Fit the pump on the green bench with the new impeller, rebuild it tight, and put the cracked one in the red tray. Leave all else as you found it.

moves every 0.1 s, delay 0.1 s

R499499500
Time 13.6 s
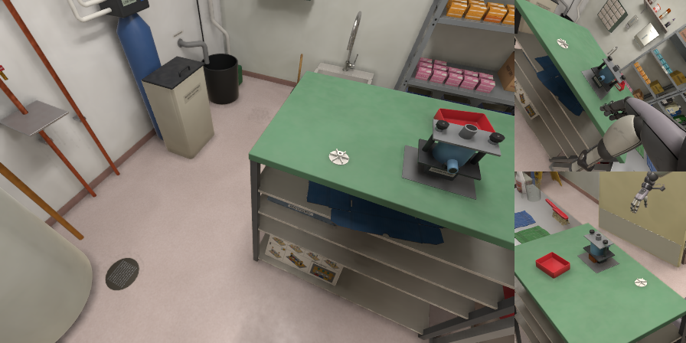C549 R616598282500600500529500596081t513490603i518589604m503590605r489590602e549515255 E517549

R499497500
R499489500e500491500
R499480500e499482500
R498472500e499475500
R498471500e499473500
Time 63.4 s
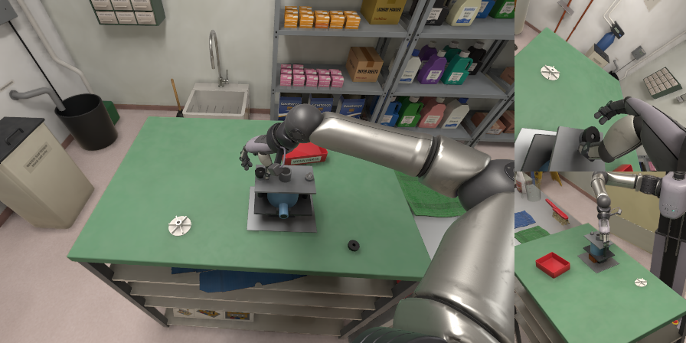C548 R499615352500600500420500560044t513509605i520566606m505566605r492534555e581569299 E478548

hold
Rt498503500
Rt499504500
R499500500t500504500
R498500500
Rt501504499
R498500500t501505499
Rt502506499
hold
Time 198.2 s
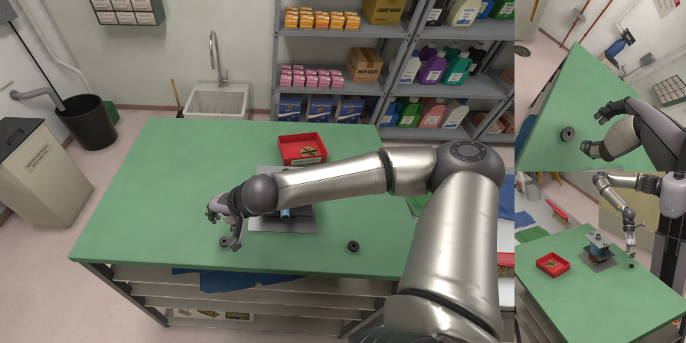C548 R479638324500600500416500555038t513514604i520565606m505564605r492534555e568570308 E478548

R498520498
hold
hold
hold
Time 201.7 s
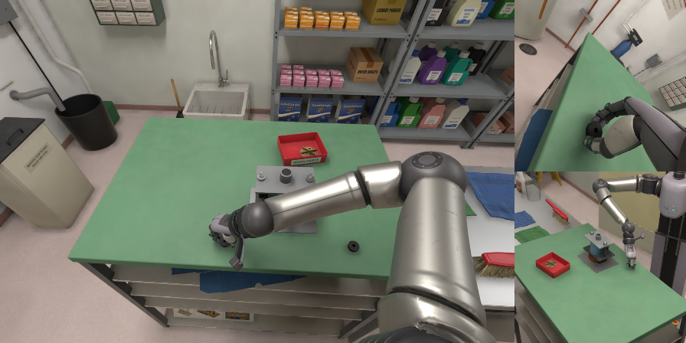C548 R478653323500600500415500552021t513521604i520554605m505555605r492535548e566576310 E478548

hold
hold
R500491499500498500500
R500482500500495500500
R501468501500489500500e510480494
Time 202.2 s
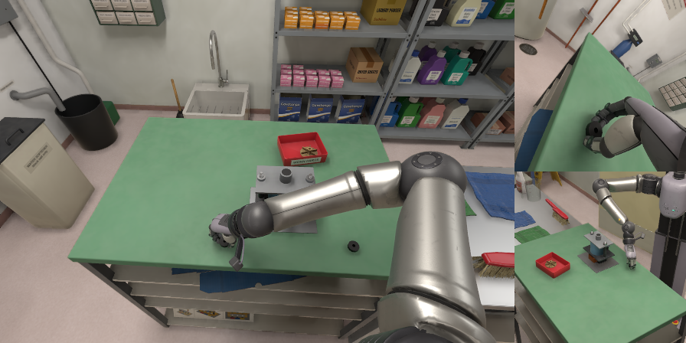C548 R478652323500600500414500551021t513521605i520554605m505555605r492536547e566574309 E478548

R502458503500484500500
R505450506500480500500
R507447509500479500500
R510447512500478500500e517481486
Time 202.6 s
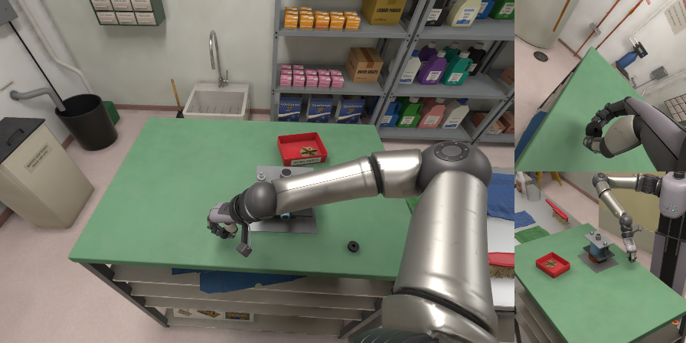C548 R479638324500600500406500535021t513521605i520554605m505555605r492536547e570565306 E478548

R512448514500477500500e515491488
R516450517500477500500e514499490
R518452520500476500500e510500493
R521456523500477500500
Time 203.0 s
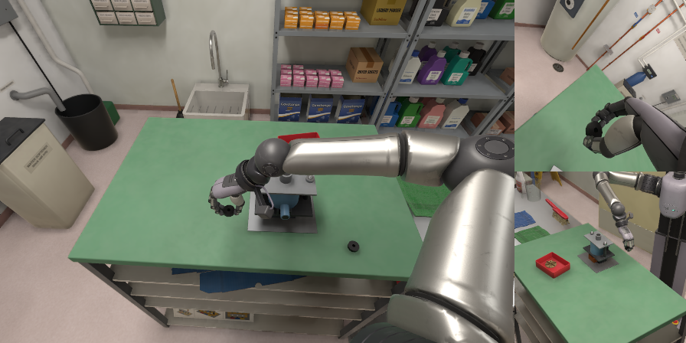C548 R484621330500600500400500510021t513521605i520554605m505555605r492536547e575563302 E478548

R524459527500477500500
R527465530500477500500t502511497
R529472533500477500500
R529485533500478500500
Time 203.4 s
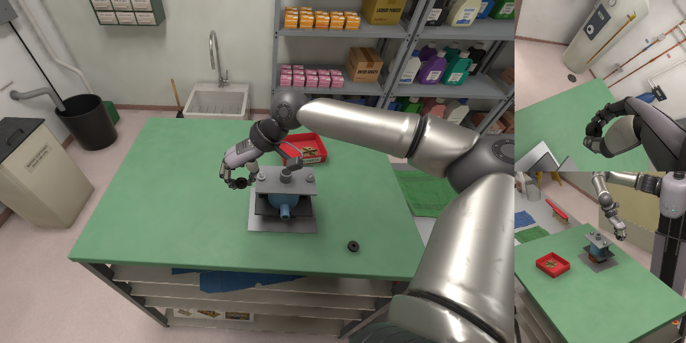C548 R493607340500600500401500483021t513521604i520554605m505555605r492536547e574562303 E478548

R527497531500480500500
R519508522500484500500
R511514512500488500500
R505512504
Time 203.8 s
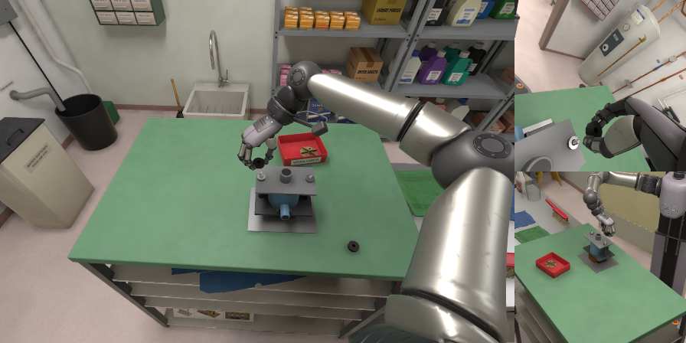C548 R501606349499600499408499462021t513521604i520554605m505555605r492536547e570563306 E478548

R501506501501497499500
hold
hold
hold
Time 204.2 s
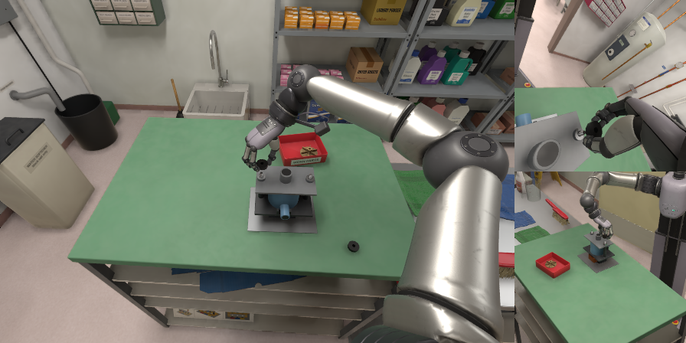C548 R502609350500600500409500458021t513521604i520554605m505555605r492536547e569564306 E478548

R499505498
R499511497
R499515497
R499514498
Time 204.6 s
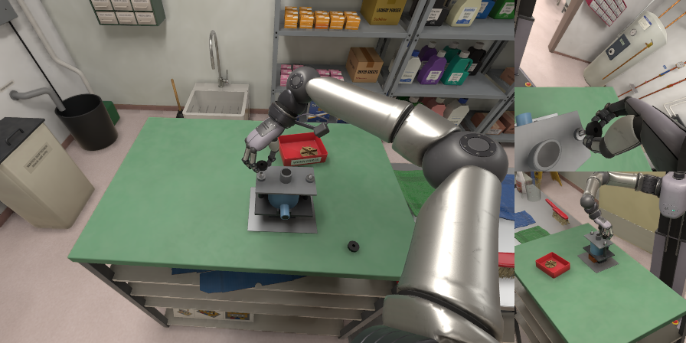C548 R502611350500600500409500458021t513521604i520554605m505555605r492536547e569564306 E478548

R499512499
R499510499
R499507499
hold
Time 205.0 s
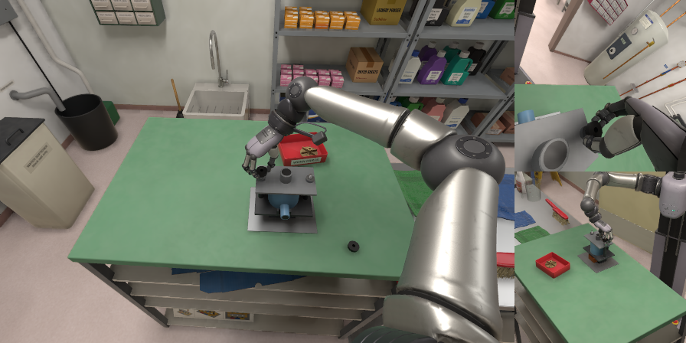C548 R502616350500600500409500458021t514521604i520554605m505555605r492536547e569566307 E478548

hold
hold
R500499499500520500500e515502491
R500499499500540500500t500511497
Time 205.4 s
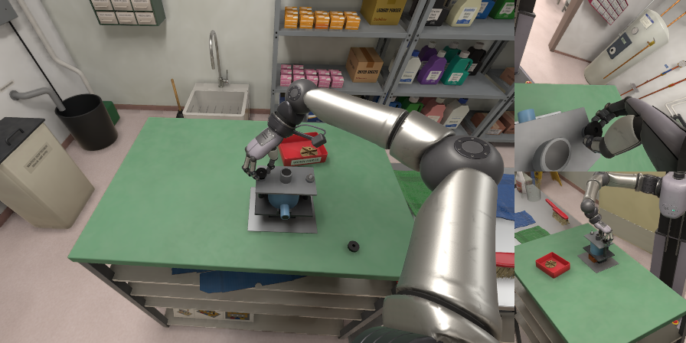C548 R502616350500600500409500458021t514522604i520554605m505555605r492536547e570566306 E478548

R500499499500556500500
R500499499500560501500
R500500499500559501500e525497478
R499499499501557501500
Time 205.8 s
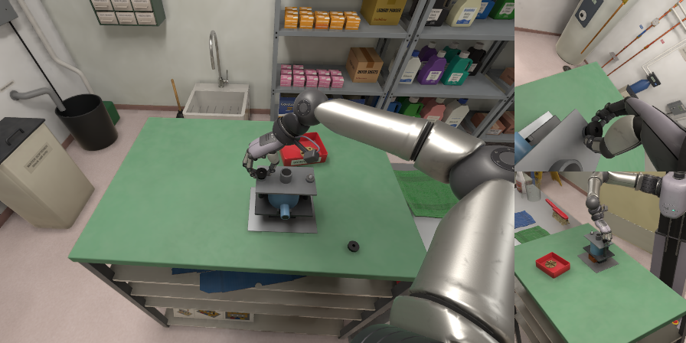C548 R502616350501600500402501518021t513522604i520555605m506556605r492536547e581565298 E478548

R499499499501542501500
R499499500501524501500
hold
hold
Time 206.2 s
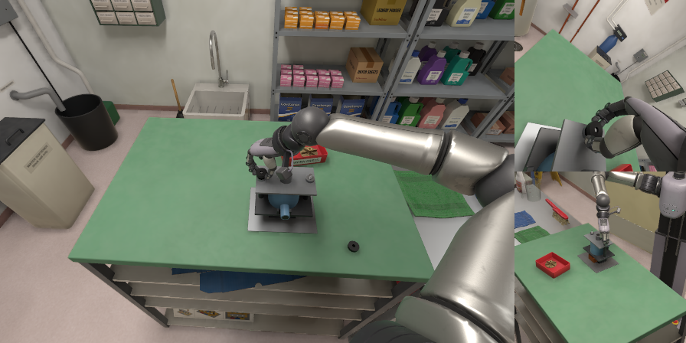C548 R502616350500600500420500559021t512522604i520555605m506556605r492536547e583564296 E478548

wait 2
R500499499t501506499i500496499m500496499
Rt500501500i500499500m500499500
Rt500499500i500501500m500501500
Rt500498500i499503500m500503500
Rt500497500i500504500m500504500
Rt500494500i500508500m500506500r500499501
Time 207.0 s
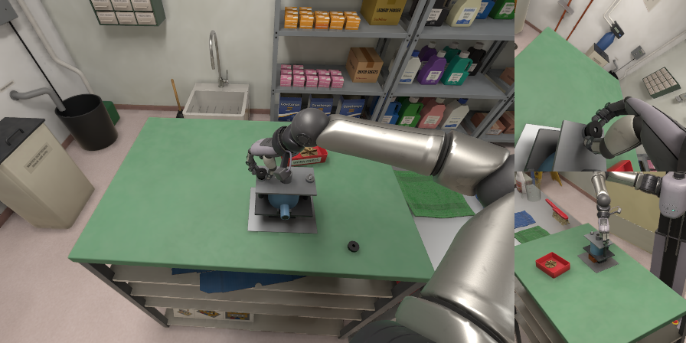C548 R502616350500600501420500560025t513520604i520557605m506559605r492536547e583564296 E478548

Rt500494500i500508500m500506500r500499504
Rt500495500r500499504
Rr500499505
Rr500499504
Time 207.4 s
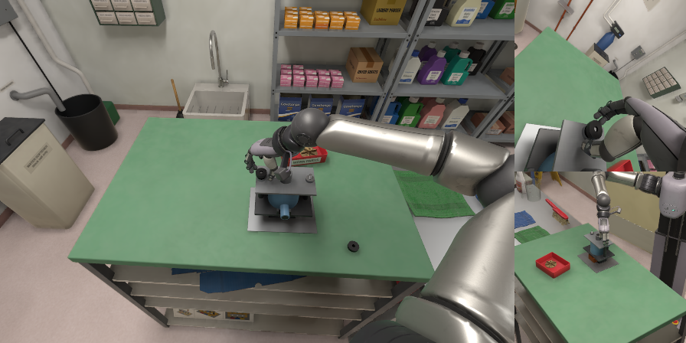C548 R502616350500600501420500560039t512514604i520565605m506565605r492535551e583564296 E478548

R497499501r500499503
R493499504r500500502
R488499505
R485499500
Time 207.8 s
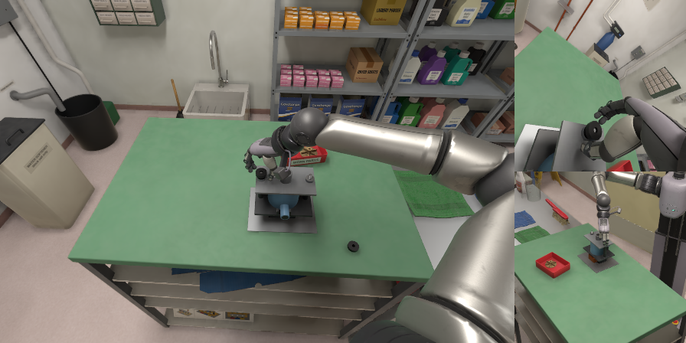C548 R501616351500600500420500560040t512513604i520566605m506565605r492534555e581563297 E478548

R483499497
R481499497
R480499502t502505500
R482499509t502507500
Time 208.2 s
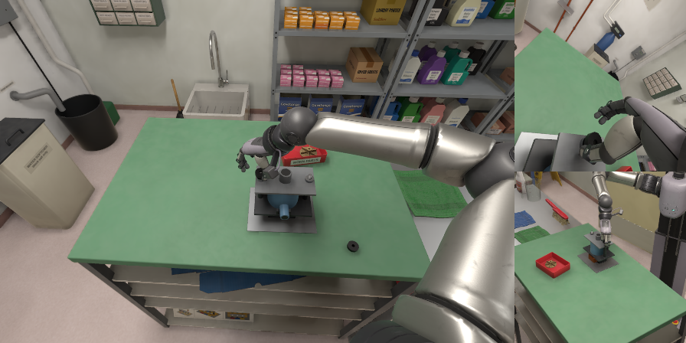C548 R495616351500600500420500560045t512508604i520566605m506565605r492534555e577561300 E478548

R487499514t501508500
R495500518t499509500
R502500518
R510500515t497504500
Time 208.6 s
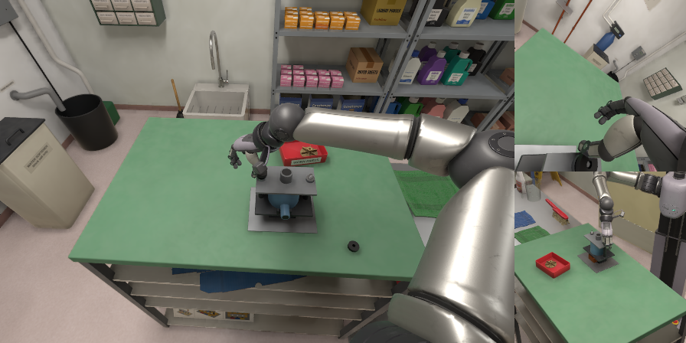C548 R492616355500600500420500560038t515515605i520566605m506565605r492534555e574560303 E478548

R514499510t498499500
R517499503t498497500
R517499496t499496500
R514500489t500495500
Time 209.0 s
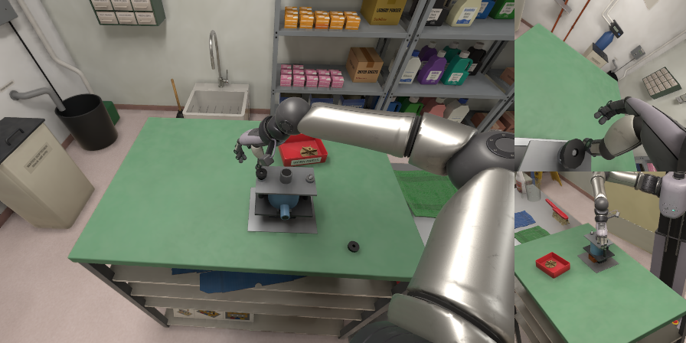C548 R497616359500600501420499560035t512518604i520566605m506565605r492534555e576561301 E478548

R510500484t500493500e515508490
R504500480t501492500
R497500480t503493501
R490499482
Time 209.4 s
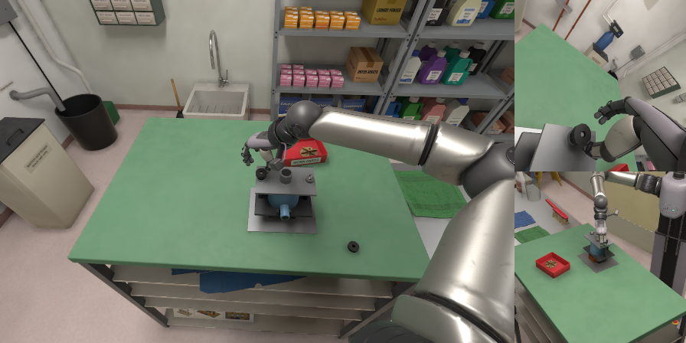C548 R500616354500600501420500560040t509513604i520566605m506565605r492534555e580563298 E478548

R484499487t506498501
R480499493t506501500
R480499501t505503500
R483500508t504505500
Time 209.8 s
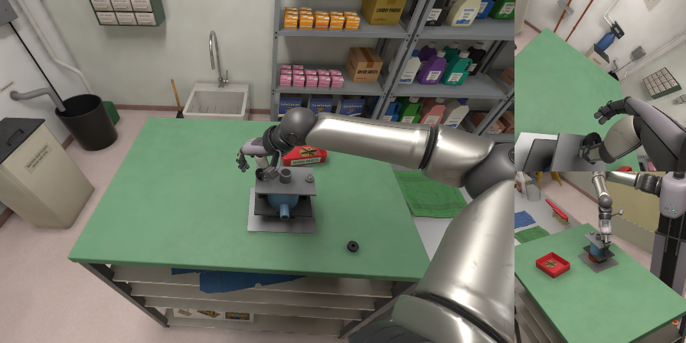C548 R495616351500600501420500560045t515508605i520566605m506565605r492534555e577561300 E478548

R488500514t501505500
R495499517t500505500
R502499517t497505499
R509500515
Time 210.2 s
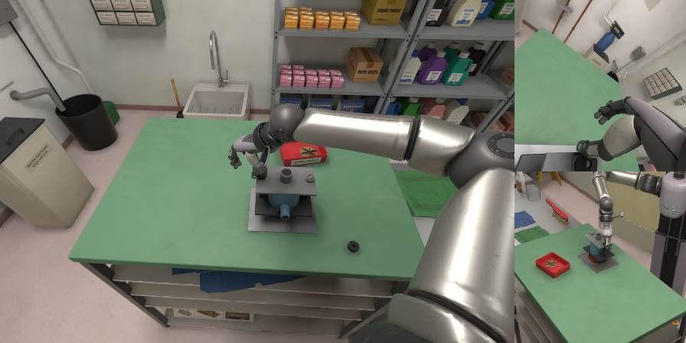C548 R492616355500600500420500560040t518513605i520566605m506565605r492534555e574560303 E478548

R515501510t495501500
R518500504t496499500
R518500496t495497500
R516500489t496494500
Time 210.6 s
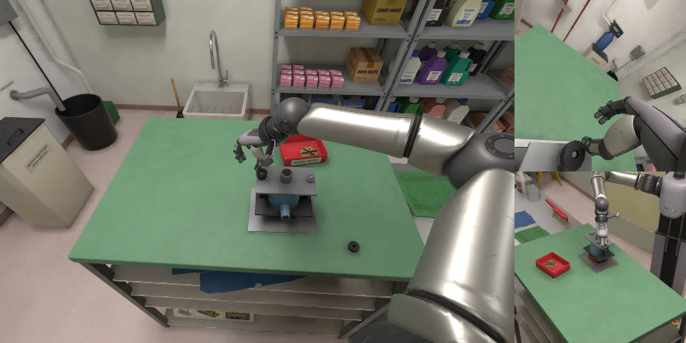C548 R497616359500600500420500560034t514519604i520566605m506565605r492534555e576561301 E478548

R511500484t498493501
R504500480t500492501
R497499480t501493501
R490500482t504494501
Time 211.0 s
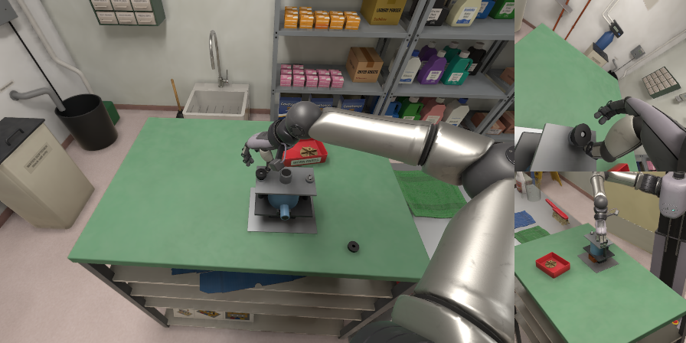C548 R500617354500600501420499560040t507513604i520566605m506565605r492534555e580562298 E478548

R484499487t506497501
R480499493t507500500e490498508
R480499501t506503500
R483500508t505506500
